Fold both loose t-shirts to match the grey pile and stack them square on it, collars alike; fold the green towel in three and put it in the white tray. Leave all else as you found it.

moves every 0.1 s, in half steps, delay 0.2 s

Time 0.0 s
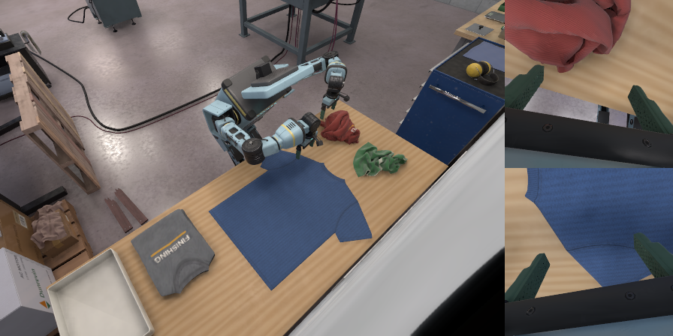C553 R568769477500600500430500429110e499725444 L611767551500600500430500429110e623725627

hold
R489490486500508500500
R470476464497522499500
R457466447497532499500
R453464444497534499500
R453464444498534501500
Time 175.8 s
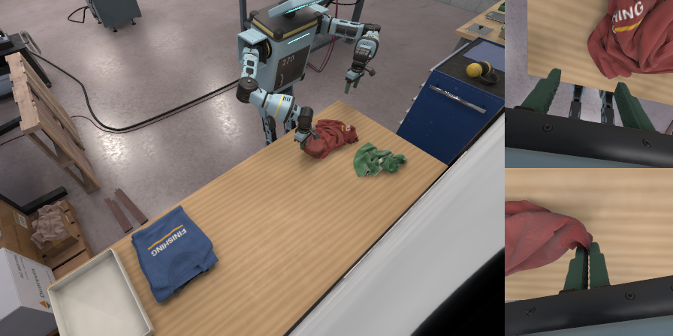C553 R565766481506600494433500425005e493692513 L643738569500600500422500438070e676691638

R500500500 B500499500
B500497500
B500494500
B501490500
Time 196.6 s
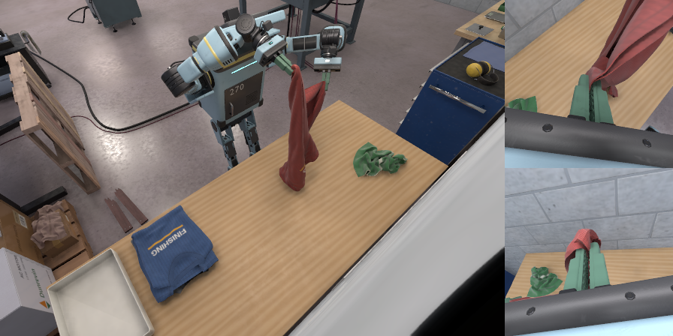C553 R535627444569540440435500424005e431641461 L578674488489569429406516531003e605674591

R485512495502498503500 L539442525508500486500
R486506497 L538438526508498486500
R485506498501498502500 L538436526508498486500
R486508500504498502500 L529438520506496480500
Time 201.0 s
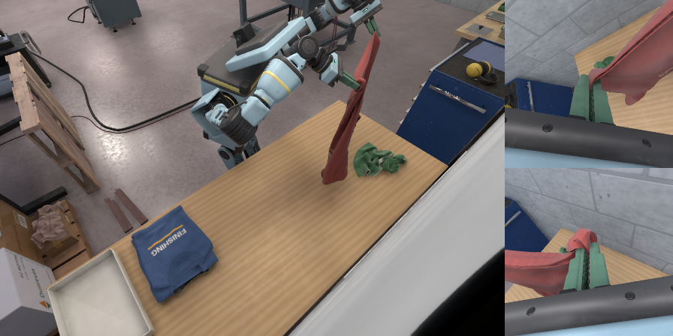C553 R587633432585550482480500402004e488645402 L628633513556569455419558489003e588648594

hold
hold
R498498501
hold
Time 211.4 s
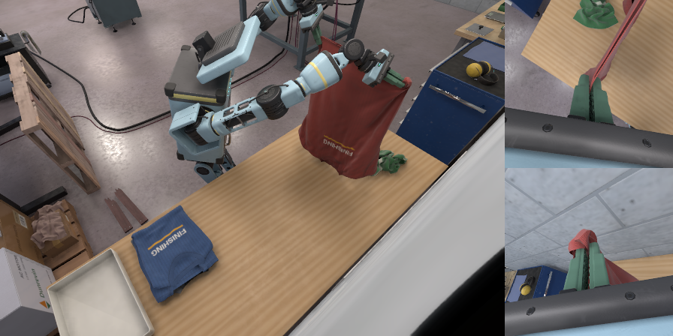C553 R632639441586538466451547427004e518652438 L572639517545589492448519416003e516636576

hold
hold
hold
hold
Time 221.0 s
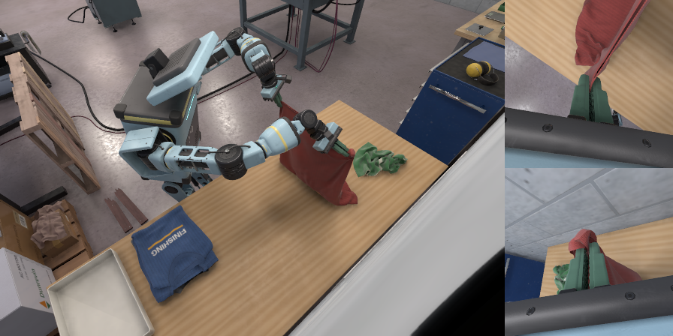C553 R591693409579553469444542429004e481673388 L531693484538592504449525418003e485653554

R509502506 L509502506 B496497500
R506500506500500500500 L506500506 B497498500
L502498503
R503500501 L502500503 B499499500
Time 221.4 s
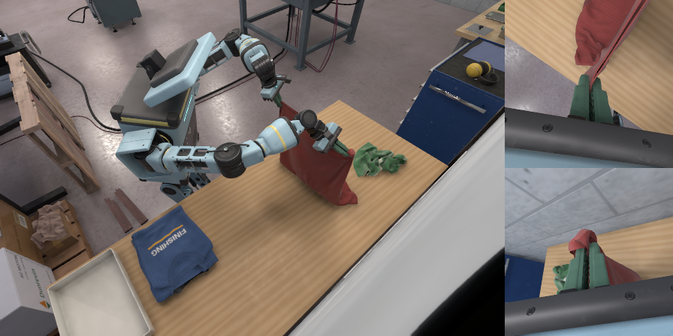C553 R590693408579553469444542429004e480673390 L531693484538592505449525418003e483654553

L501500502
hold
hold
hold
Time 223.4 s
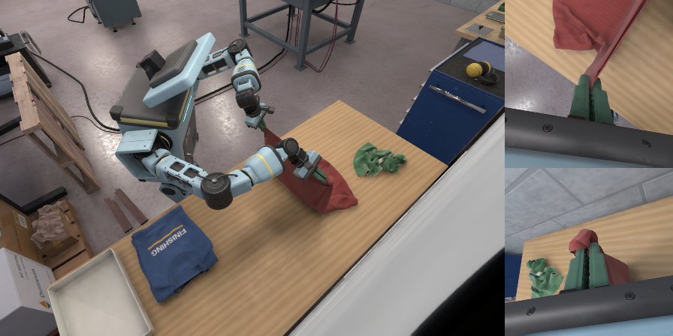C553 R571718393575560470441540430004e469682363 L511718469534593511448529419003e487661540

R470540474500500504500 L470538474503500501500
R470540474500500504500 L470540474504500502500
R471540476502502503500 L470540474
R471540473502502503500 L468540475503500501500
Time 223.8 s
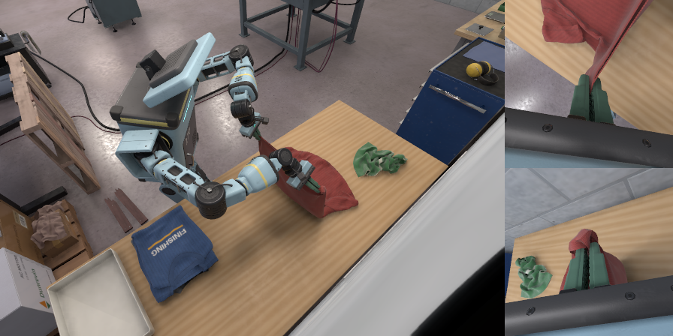C553 R564726388573562471440539430004e464685356 L505726463533593513448529420003e488664533

R471540473502500503500 L468540475504500502500e500512462
R470540474500500504500 L470538474
R470540474500500504500 L470538474501500502500
R471538476502500503500 L468540475504500502500
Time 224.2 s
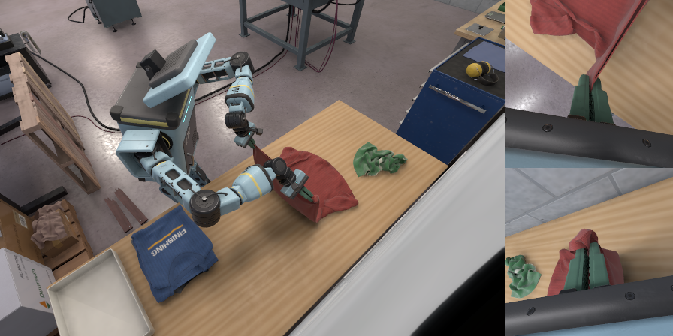C553 R558735383572564472439539431004e459688351 L498735458532594515447531421003e488668525

R471540476502502503500 L469540477
R470540474500502504500 L471538476503500501500
R471536476500500504500 L472536478501500502500
R483522485 L481522486501500502500
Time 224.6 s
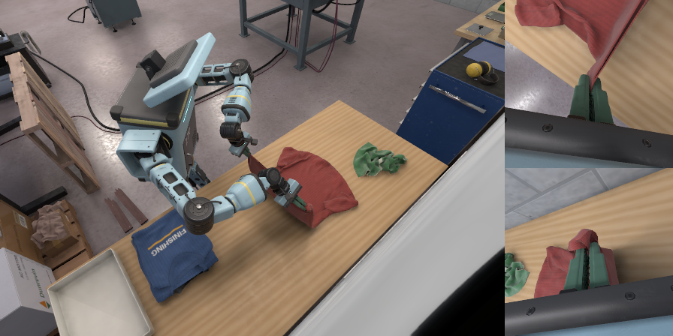C553 R551743378570566473437538432004e454692346 L491744453530594517447532421003e488673517

R494508494
L500500500
hold
hold
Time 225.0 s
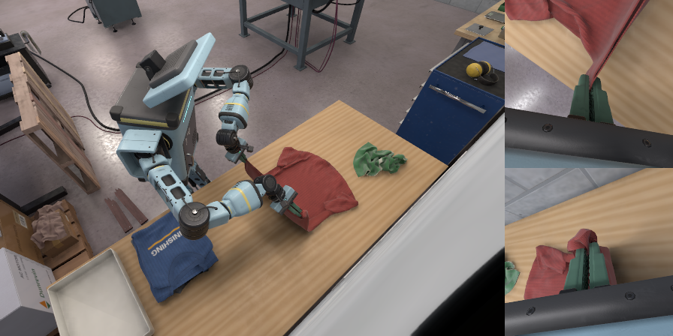C553 R547748374568568473437537432004e450693344 L487749449530594518447532422003e487676512

hold
B497498500
B490491500
B481482500
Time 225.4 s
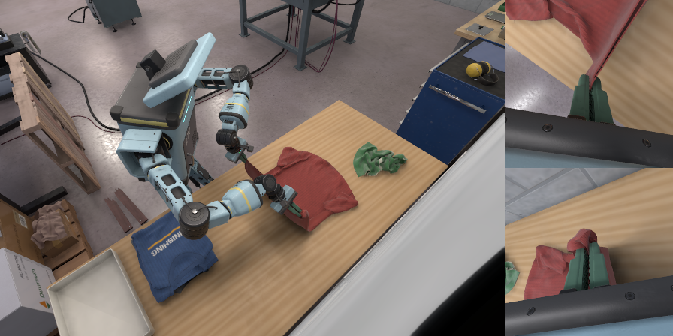C553 R547749374568568473437536432004e450693344 L487749450530594518447532422003e487676512

B473475500
B469473500
B470474501
B476479501
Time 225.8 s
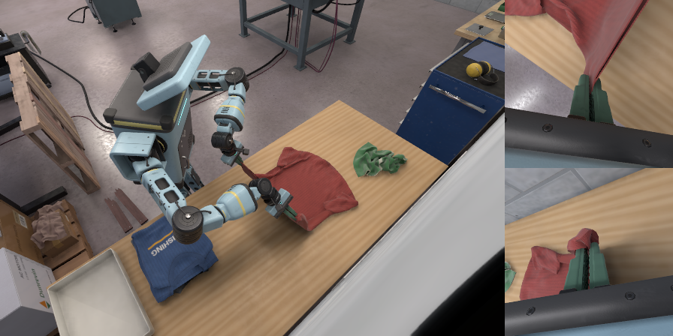C553 R540749369568568473437536432004e443693338 L480749444529594518447532422003e480676506

B486488500
hold
hold
hold
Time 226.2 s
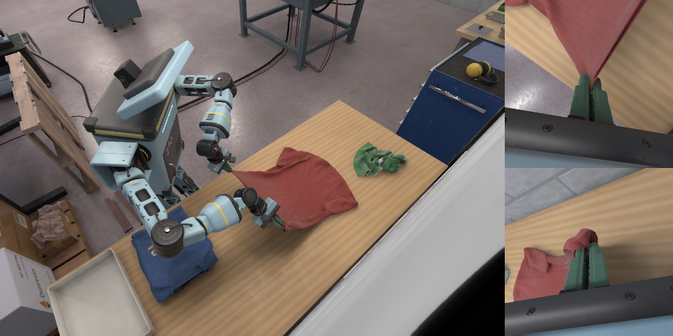C553 R528748359569568473437537432004e432693329 L468748435530594518447532422003e469676498

hold
hold
hold
hold
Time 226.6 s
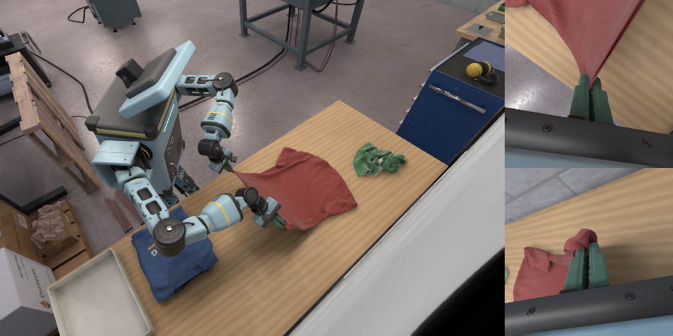C553 R529749361568568473437536431004e432693330 L470749436529594518447532422003e469676498

hold
R500500500500500500500
hold
R500498500 L500500500
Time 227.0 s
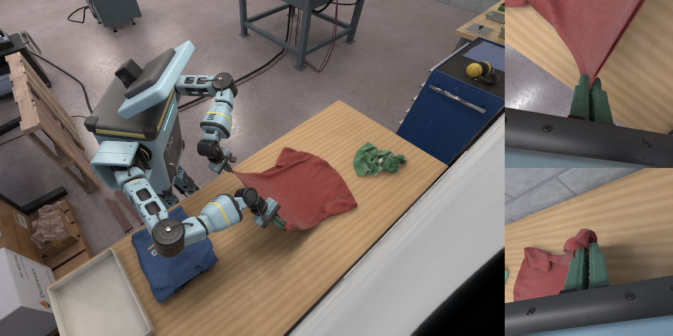C553 R529749360568568473437536432004e432693329 L469749436530594518447532422003e469676498

R504500502 L504500502 B499499500
R506500506 L506500506 B498498500
R509500506 L507500507 B496497500
R510498508 L510500508 B495495500
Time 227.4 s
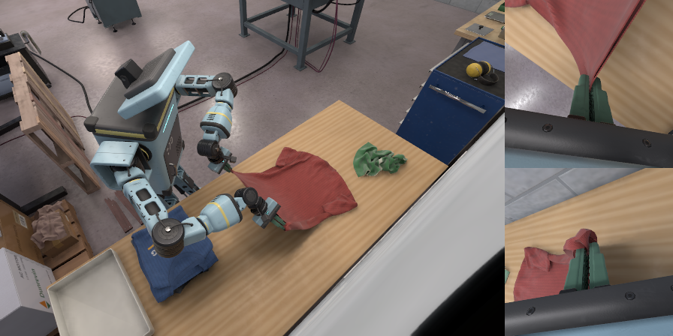C553 R529748360568568473437537431004e432693329 L469749435530594518447532422003e469676498

R512500511 L511500510 B493494500
R515500512 L515500512 B492493500
R517500513 L517500515 B492493499
R520498516 L518498517 B491492499
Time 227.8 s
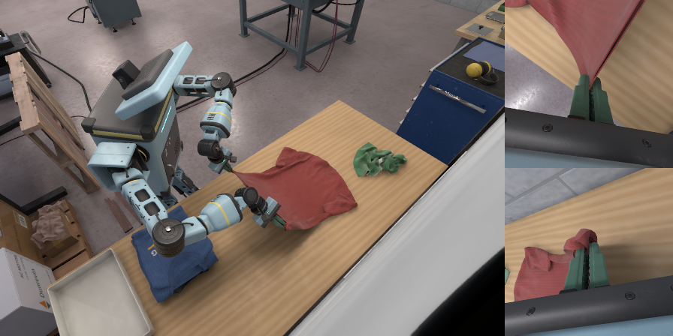C553 R529748360568568473437537431004e432693329 L469749436530594518447532422003e467676499

R522500517 L521500518 B490491500
R522500519 L522500519 B489490500
R523500518 L523500518 B488490500
R524500520 L524500520 B488489500
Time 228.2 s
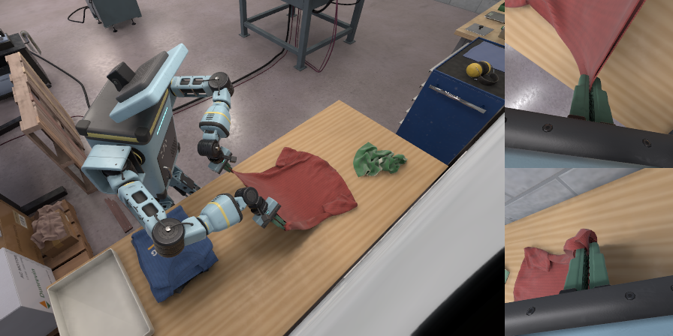C553 R529748360568568473437536431004e432694330 L469749436529594518447532422003e464676499

R526500522 L526500522 B488489500
R526500522 L526500522 B488489499
R524500520 L526500522 B488489499
R524498520 L523498521 B488489500
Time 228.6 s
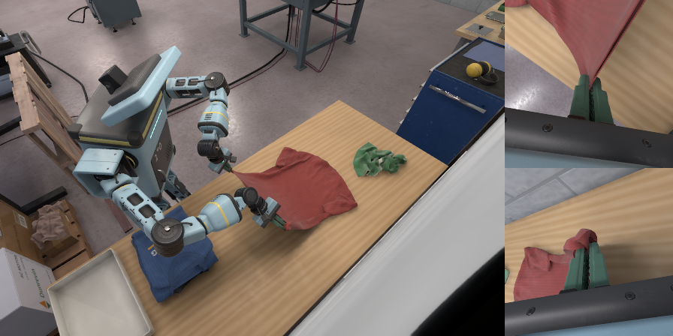C553 R529748360568568473437536431004e431694330 L469749436530594518446532422003e460676500

R524500520 L524498520 B488490500
R523500521 L523500518 B488490500
R523500521 L523502521 B489490500
R522500517 L521500518 B490491500
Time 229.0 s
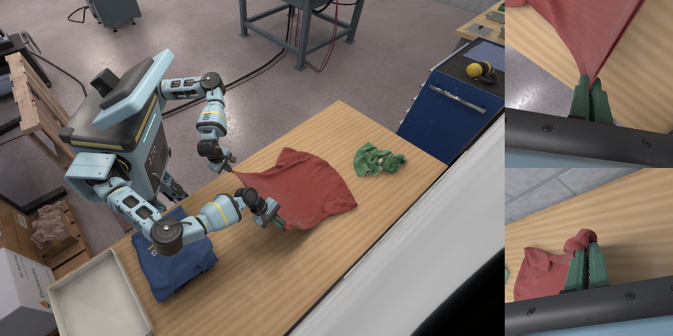C553 R529748360568568473437537432004e430695331 L469748435530594518446532422003e455676500

R521500515 L520500516e499492513 B491492499
R519500514 L519500514 B491493499
R516498514 L515498512 B492493500
R512500511 L512500511 B494494500
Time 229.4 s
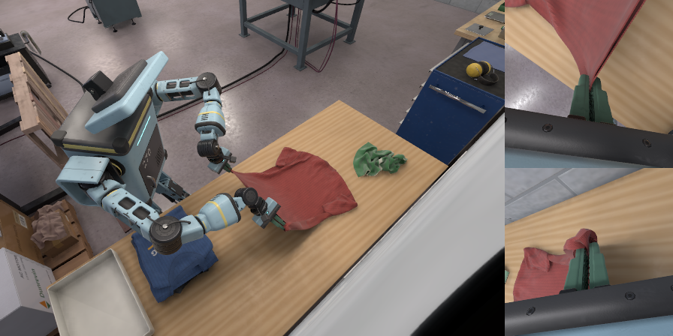C553 R529749360568568473437536432004e429695333 L469749435530594518446532422003e450676500

R510500508500500500500 L511500510 B495495500
R509502506 L510500508 B496497500
R506500506 L506500506 B497498500
hold
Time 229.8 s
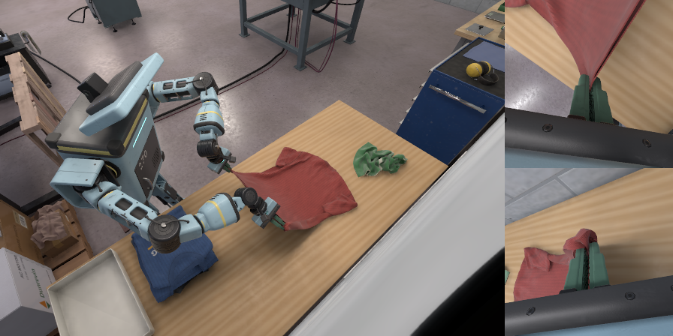C553 R528748360568568473437537432004e428696334 L469749435530594518446532422003e447675500

hold
hold
hold
hold
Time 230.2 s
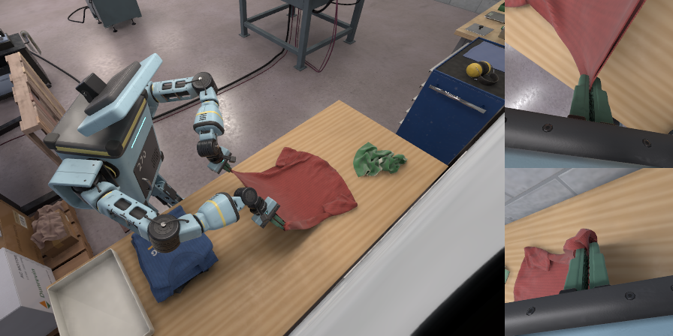C553 R528748360568568473437537432004e428696334 L469749435530594518446532422003e447676500

hold
R491514494501500502500 L491514494
R485528488 L485528488503500501500
R482536483502500503500 L483536485504500502500
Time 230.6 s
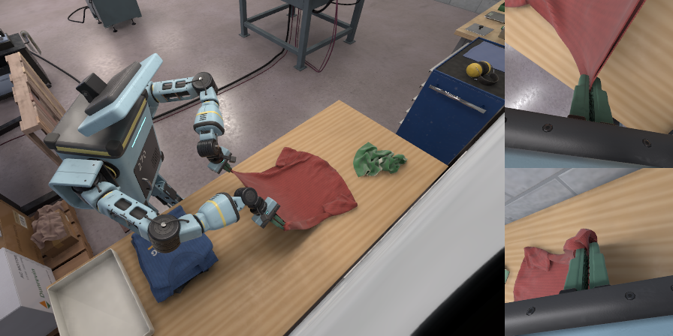C553 R528748360568568473437537432004e428696334 L469749435530594518446532422003e447676500

R484534482 L483534485
R483534485500500504500 L480534484503498501500
R483534485 L480532484504498502500
R483534485502502503500 L481532486
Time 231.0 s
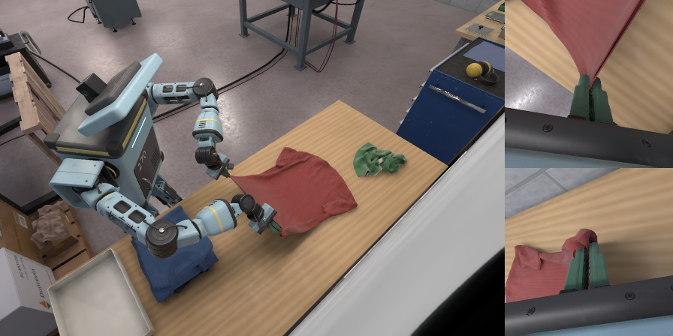C553 R524756357567570474436536432004e425698331 L465756432529594520446533422003e447680495

R482534483502502503500 L481534486503500501500
R483534485 L481534486503500501500
R483534485501500502500 L481534486
R483534485502500503500 L481534486502500503500e496516474
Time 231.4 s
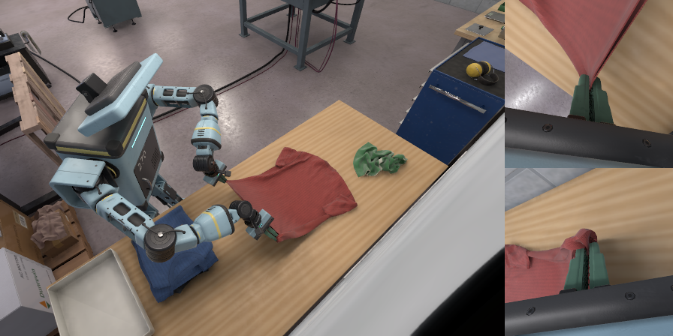C553 R521763354565572475435535432004e423701328 L461763429528594522446534423003e447685490

R483534485 L483534485504500502500
R483538485500502504500 L480536484
R483540485500502504500 L481538486503500501500
R483538485500500504500 L483538487503500501500
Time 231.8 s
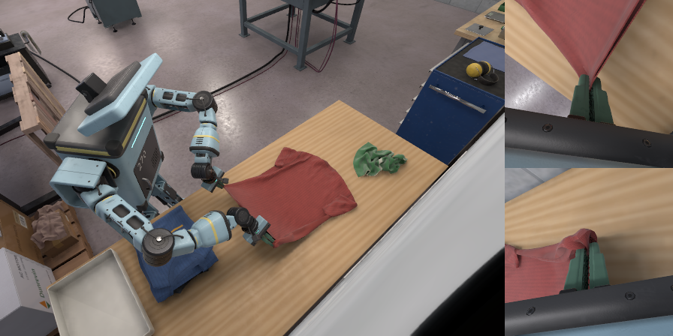C553 R517771351564573475435534433004e421704326 L457771426526593524446535423003e446689484

R483538485502500503500 L483538487504500502500
R483538485502500503500 L481538486
R481540486 L481538486501500502500
R483540487500500504500 L483540487502500503500
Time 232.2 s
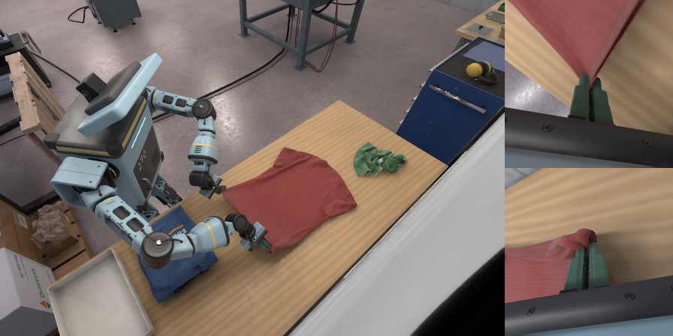C553 R513779347561575476433533433004e419707325 L453779423525593526446536424003e444695479

R483540487 L484540486504500502500
R484538486502500503500 L483540485
R482540483502502503500 L481538486503500501500
R483540485 L481538486e485544484
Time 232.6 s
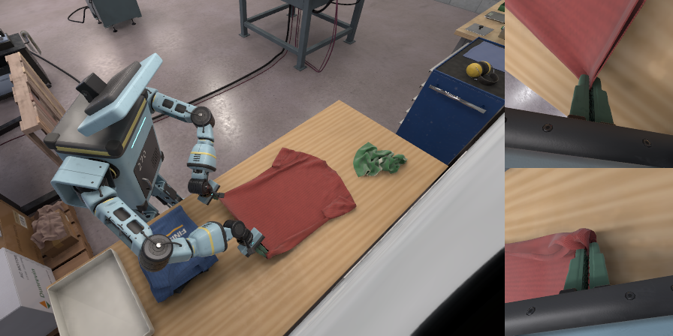C553 R510788345560577477433532433004e417711324 L450788420523593528445537425003e442702474

R485536488499500503500 L483536487503500501500
R489522493 L489524493
R495506496501500502500
hold
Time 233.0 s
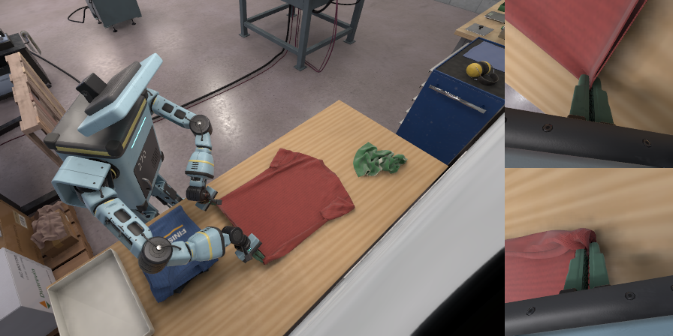C553 R506796342558578477432531434004e415714323 L446796417523593530445538426003e439710470

hold
L500500500501500502500
R502500499500502500536 L500498500501500502537
R499496498 L496496498
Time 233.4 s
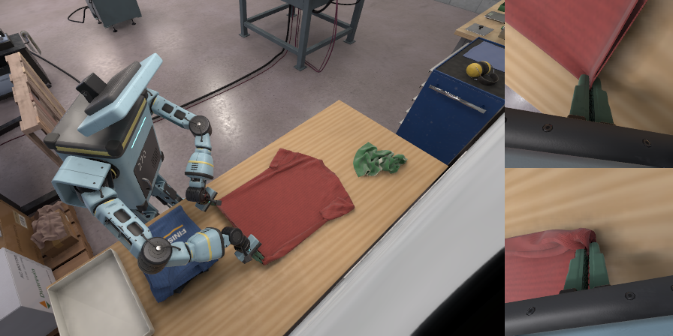C553 R506796342557579478432531434004e415714323 L446796417523593530445538426003e438710469

R496494498 L496494498
L496496498
R498494497499500498500 L496492498498500501500
R494478494 L493478493
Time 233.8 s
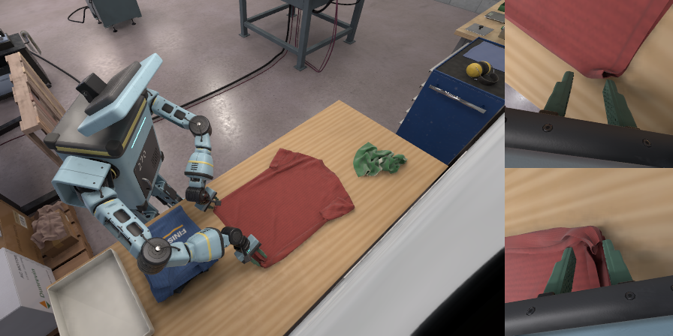C553 R505795341557579477431531434040e415714323 L445795417522593530445538426040e438710469

R485460495499500503500 L496462493496500500500
R478450507501496513500 L507450500489500505500
R476448518503492524500 L520446509486500511500
R474446523504492528500 L526446514484500512500
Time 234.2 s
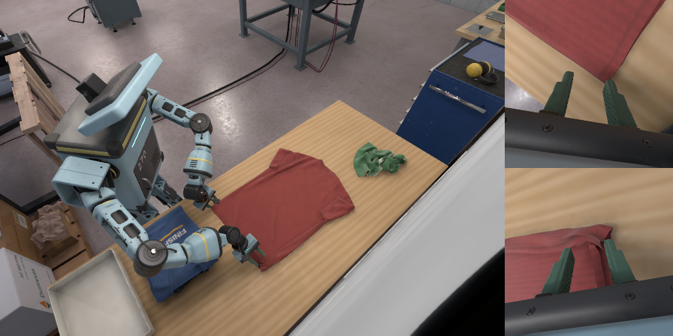C553 R503789340556579477431530434040e413711320 L444789415522594528444535425040e439708470

R473446524502492529500e511454498 L525448513484500512500
R472446523503492531500 L524446511484500512500
R473444522505492530500 L524444511484500512500e515470550
R473444522505492530500 L524444511484500512500
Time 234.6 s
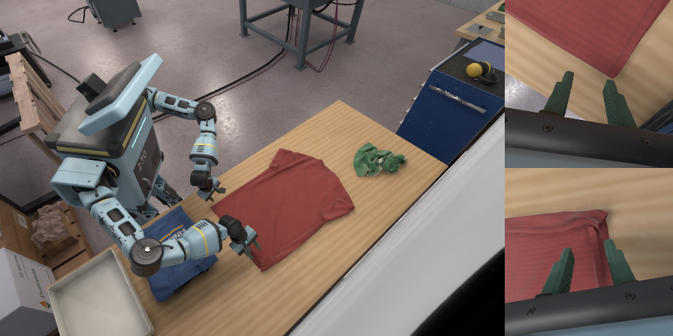C553 R498778345541590482430517430040e414702317 L450778418513598516442521422040e444702481

R473442522505492530500 L525444510485500514500
R472442523504492528500 L524446511485500514500
R477452519502494525500 L521454510488500510500
R489474512 L511474507492500505500
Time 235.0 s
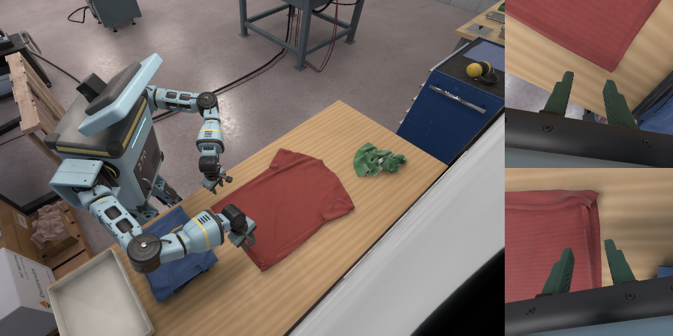C553 R492766350521597487432505427040e416695318 L455766420503600505440506420040e447696492

R498492504502500506500
R499500498501500502500
hold
hold
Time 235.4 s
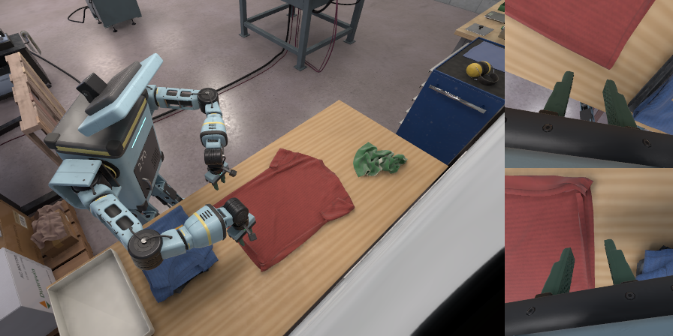C553 R489761352513599488433500426040e417692320 L457761421499600500440499420040e448695498

L500500500
B501502498
B501505495
B502508492
B503511490
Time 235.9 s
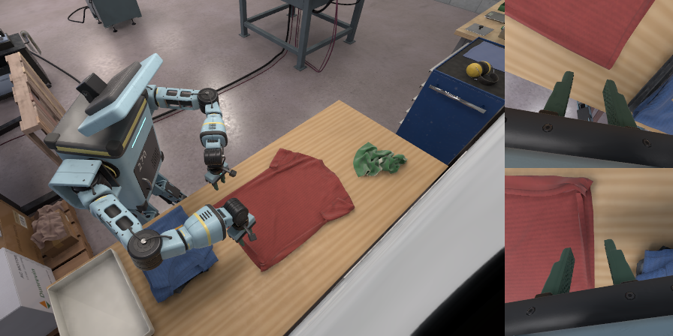C553 R489761352513598488433500426040e417692320 L457761421499600500440499420040e448695498

B504513487
B504516484
B505518482
B505521480
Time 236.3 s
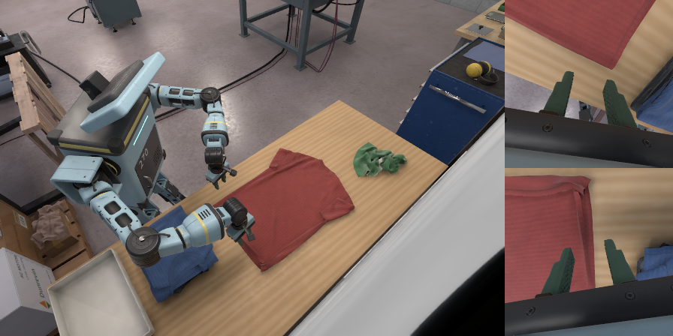C553 R488761352513598488431500428040e415692322 L458761423499600500437499422040e451695499

B506523477
B507526474
B508528473
B508530471
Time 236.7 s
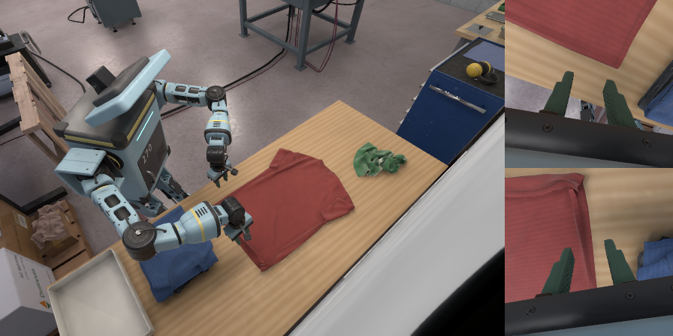C553 R485761353512598487427500432040e411692328 L459761425499600500433499426040e457695502

B509531469
B509533467
B510534465
B510536464
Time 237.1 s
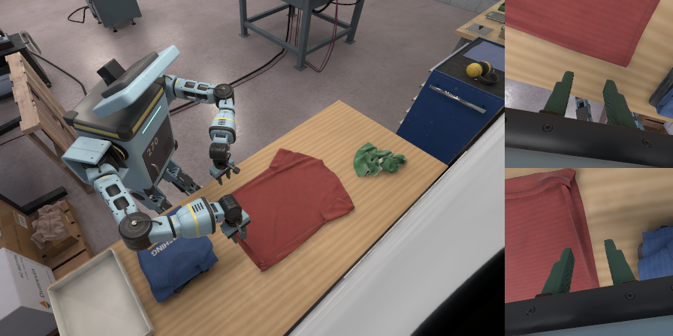C553 R482761355511598486421500439040e406692336 L462761429499600500427499432040e467695505

B511537463
B511538463
B511539462
B511539461
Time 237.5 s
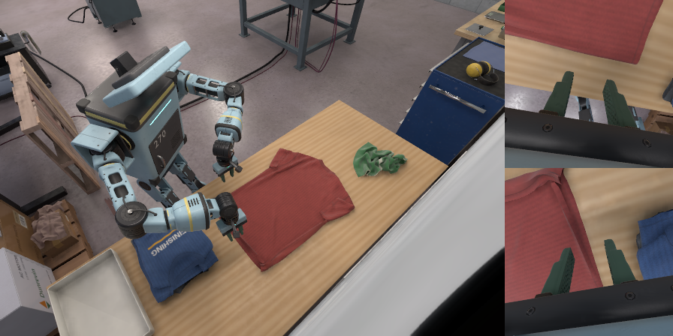C553 R478761357509598485415500447040e400692346 L466761433499600500420499440040e479695508

B511540460
B511540460
B511539461
B512539460
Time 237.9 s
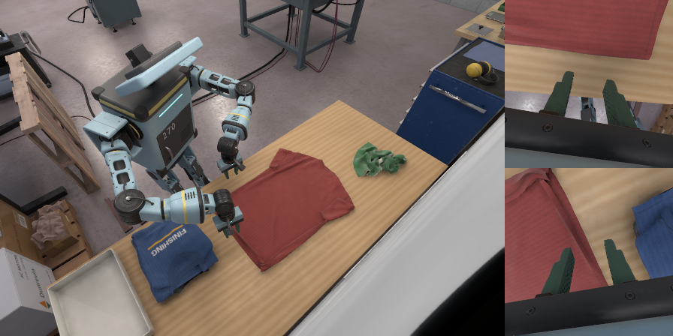C553 R474761360507598484409500458040e395692359 L471761436499600500413499450040e493695510

B512539461
B511539461
B510538463
B510537463
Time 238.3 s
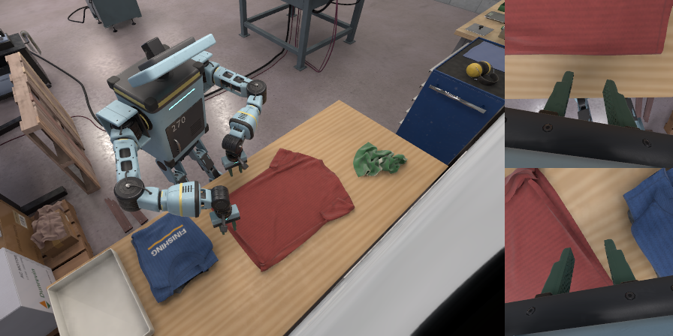C553 R470761363506598483405500469040e392692371 L476761439499600500408499461040e507695510

B510535465
B510534466
B510533467
B509531469
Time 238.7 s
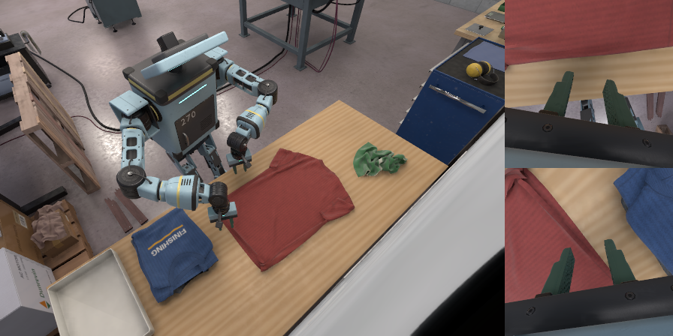C553 R467761367504598483402500479040e390692383 L481761442499600500404499471040e519695509

B508529471
B507527473
B506525475
B506523478
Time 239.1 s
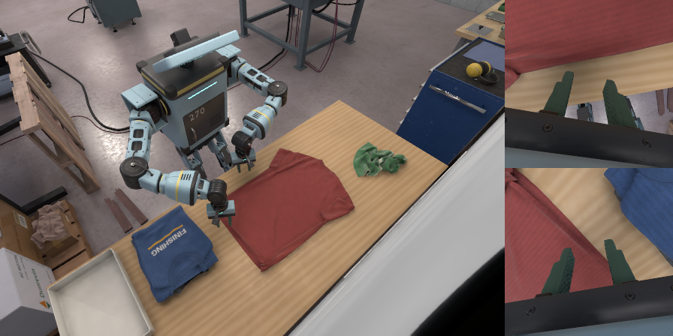C553 R465761370502598483401500489040e389692394 L486761444499600500402499480040e530695506

B506521480
B505518483
B504515485
B503512488
